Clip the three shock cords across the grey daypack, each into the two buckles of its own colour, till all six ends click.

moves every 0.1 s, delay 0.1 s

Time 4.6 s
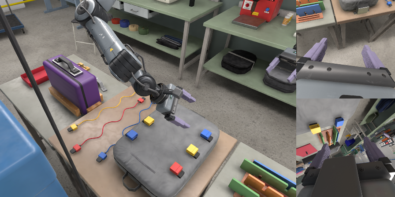C542 R540631376577564502528464589094e450567436 L649634439437566458454513588094e703512463

hold
hold
R496501500500505501500
R491502499501512503500
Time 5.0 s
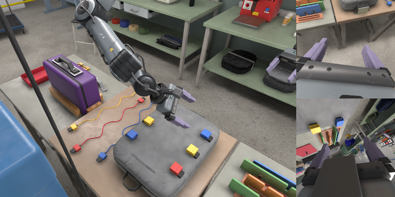C542 R540631376577564502528465589094e450566436 L649634439437566458454513588094e703512464

R485505500502519506500
R481505499502525508460
R479505499503529508460
R478505499504530507460
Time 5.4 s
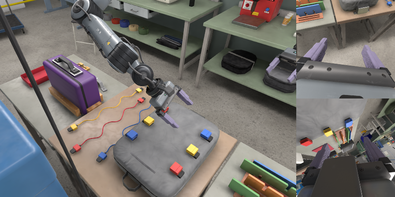C542 R533633375567572480558467574094e443568445 L649634439437566458454513588094e703512464

R479505498505529507461
R479506498506529506500
R479505498506529505500
R479506499507529505500
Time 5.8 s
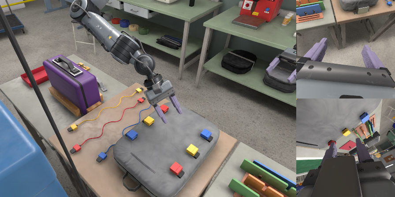C542 R524635374545580460587469537054e439570454 L649634439437566458454513588094e703512464

R479505499508529505500
R479505498508529503500
R479505498508529502500
R479506499509529501500
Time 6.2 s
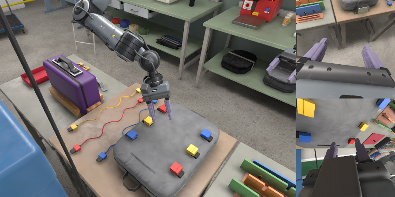C542 R514638373521587455596473492050e441572455 L649634439437566458454513588094e703512464

R480505498509529500500e518513494
R479505498509529500500
R479506499509529498500
R479505498508530497500
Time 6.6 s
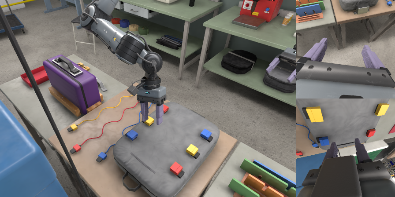C542 R505640373503593462583476449050e447577453 L649634439437566458454513588094e703512464

R479505498508530497500
R480505498507529496500e512501487
R480506498507529494500e500491484
R479505498506529493500e492483482
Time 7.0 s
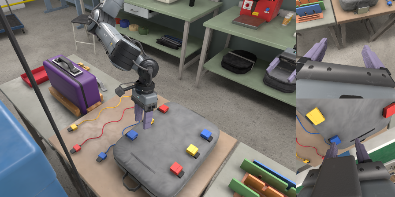C542 R496642372494596474550480416050e454579449 L649634439437566458454513588094e703512464

R478505497505529493500e487481485
R479506498505529493500e486481488
R479507498504530492500e485481492
R479506497502530492500e486485498
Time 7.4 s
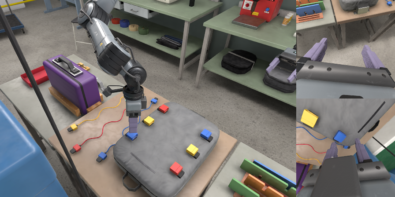C542 R487645371496599484506484401050e449572443 L649634439437566458454513588094e703512463

R479507497501529491500
R480508497500529491500
R480509498499529491500
R480509498498529492500
